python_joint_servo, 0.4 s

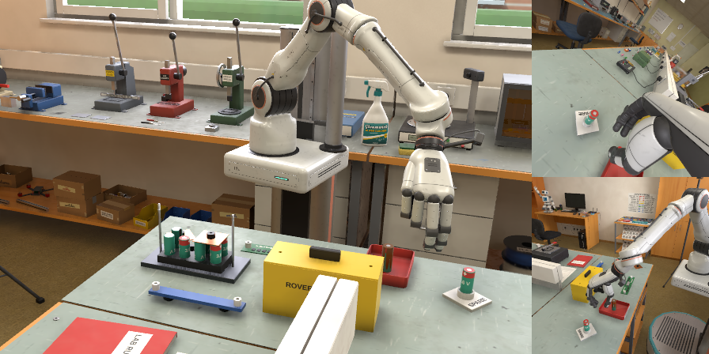R joints -68 35 88 -56 44 66, 404 624 121, -1 -1 -100, 93 36 -1, 31, tips 21 40 176, 34 93 179, 9 93 178, -14 57 94, -30 56 84. Torso joints 525. Base. Camera 1650 927 686, -81 -48 -33, -52 85 2
arm.servo_j([-1.179, 0.619, 1.543, -0.979, 0.768, 1.158])
arm.gripper.move(0.031)
arm.move_thumb(0.021, 0.040, 0.176)
arm.move_index(0.034, 0.093, 0.179)
arm.move_middle(0.009, 0.093, 0.178)
arm.move_ring(-0.014, 0.057, 0.094)
arm.move_little(-0.030, 0.056, 0.084)
torso.move(0.525)
base.move(0.000, 0.000, 0.000)

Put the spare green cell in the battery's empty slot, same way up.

arm.servo_j([-1.187, 0.745, 1.310, -0.875, 0.785, 0.959])
arm.gripper.move(0.032)
arm.move_middle(0.010, 0.093, 0.178)
arm.move_little(-0.030, 0.055, 0.085)
